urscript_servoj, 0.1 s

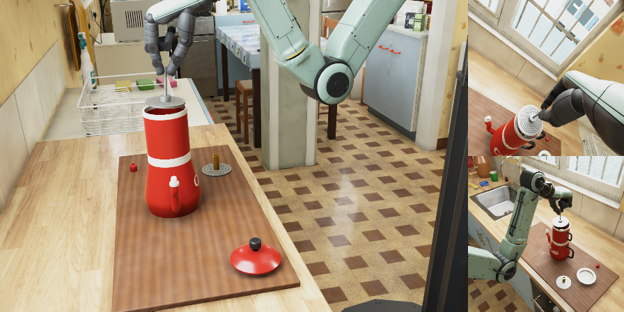R joints -31 30 120 -8 -103 6, 604 299 331, 17 6 -98, 92 33 18, 0, tips 20 46 149, 22 67 151, 8 53 82, -13 49 74. Torso joints 788. Camera 299 1202 538, 17 -90 -40, -98 -17 -4
servoj([-0.5383, 0.5209, 2.0956, -0.1422, -1.7959, 0.0991])
rq_move(255)
set_thumb([0.020, 0.046, 0.149])
set_index([0.022, 0.067, 0.151])
set_middle([0.008, 0.053, 0.082])
set_ring([-0.013, 0.049, 0.074])
set_torso([0.788])

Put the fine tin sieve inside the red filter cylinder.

servoj([-0.5325, 0.5175, 2.0918, -0.1503, -1.7764, 0.1012])
set_thumb([0.020, 0.050, 0.147])
set_index([0.023, 0.062, 0.149])
